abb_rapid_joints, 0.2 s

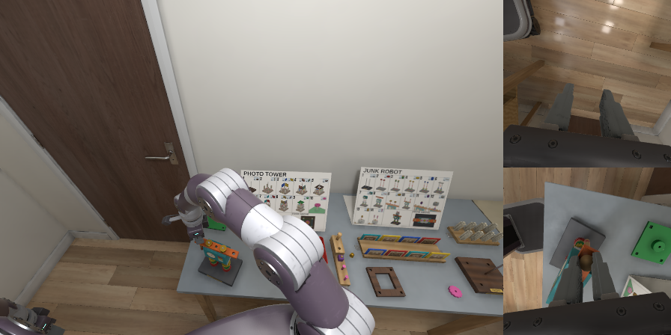R joints -29 47 26 69 0 38 119, 472 46 986, -1 0 -100, 100 0 -1, 18. L joints 52 62 24 66 0 27 -71, 338 549 880, -1 -1 -100, 32 95 -1, 38. Torso joints 858. Base. Head -17 43. Camera 21 -21 1740, 70 -22 -68, -29 -96 0
T_ROB_R: MoveAbsJ [-29.5,47.3,26.1,68.5,0.3,38.4,119.1], vmax, fine, tool0;
T_ROB_R: g_MoveTo 17.6;
T_ROB_L: MoveAbsJ [52.3,62.2,24.5,66.3,0.0,27.4,-71.1], vmax, fine, tool0;
T_ROB_L: g_MoveTo 37.8;
Set_torso [858.4];
Set_base [0.0,0.0,0.0];
Set_head [-17.1,43.2];

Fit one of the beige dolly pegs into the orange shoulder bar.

T_ROB_R: MoveAbsJ [-29.5,47.3,26.2,68.6,0.3,38.2,119.1], vmax, fine, tool0;
T_ROB_R: g_MoveTo 30.5;
T_ROB_L: MoveAbsJ [52.3,62.2,24.5,66.3,0.0,27.5,-71.1], vmax, fine, tool0;
Set_base [0.0,-0.2,0.0];
